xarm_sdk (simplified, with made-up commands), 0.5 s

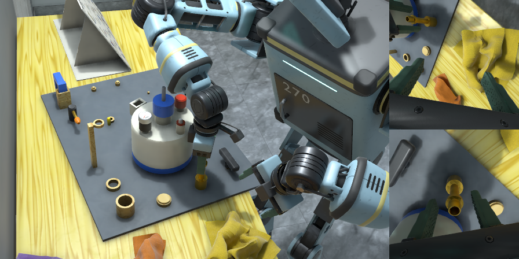R 403 -111 925, 0 0 -100, 81 58 0, 52. L 460 112 1030, -5 -52 -85, 8 85 -52, 90. Base. Camera 1127 541 1911, -54 -52 -67, -73 68 6
right.set_servo_cartesian([403.1, -110.8, 924.9, -179.9, 0.2, 125.7])
right.set_gripper_position(401)
left.set_servo_cartesian([459.9, 111.8, 1029.9, -148.3, -0.1, 174.9])
left.set_gripper_position(695)
base.move(0.0, 0.0, 0.0)

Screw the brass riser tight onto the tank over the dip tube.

right.set_servo_cartesian([403.1, -111.4, 872.8, -179.7, 0.0, 125.7])
left.set_servo_cartesian([459.8, 111.6, 1030.0, -148.3, -0.1, 174.8])
base.move(-0.1, -0.1, 0.0)
